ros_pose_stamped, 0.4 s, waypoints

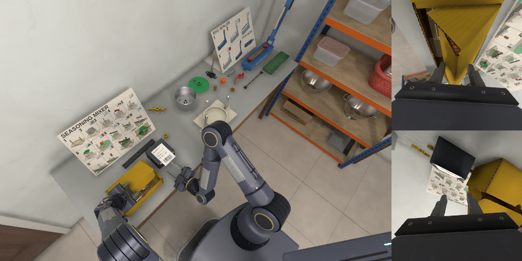R 505 -105 127, 97 5 -25, -17 85 -49, 46. L 559 91 148, 31 -54 -79, 93 0 37, 52. Base. Camera 196 99 1151, 31 -38 -87, -73 -68 4
right_pose: {position: {x: 0.5054, y: -0.1046, z: 0.1268}, orientation: {x: -0.229, y: 0.756, z: -0.146, w: 0.595}}
right_gripper: {position: 0.0460}
left_pose: {position: {x: 0.5588, y: 0.0915, z: 0.1483}, orientation: {x: 0.706, y: 0.628, z: -0.066, w: 0.321}}
left_gripper: {position: 0.0522}
base: {forward: 0.0000, left: 0.0000, turn_left: 0.000}

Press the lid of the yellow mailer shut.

right_pose: {position: {x: 0.5083, y: -0.1144, z: 0.1241}, orientation: {x: -0.346, y: 0.733, z: -0.215, w: 0.544}}
left_pose: {position: {x: 0.5458, y: 0.0922, z: 0.1261}, orientation: {x: 0.708, y: 0.604, z: -0.011, w: 0.366}}
left_gripper: {position: 0.0675}
base: {forward: -0.0001, left: 0.0001, turn_left: 0.000}
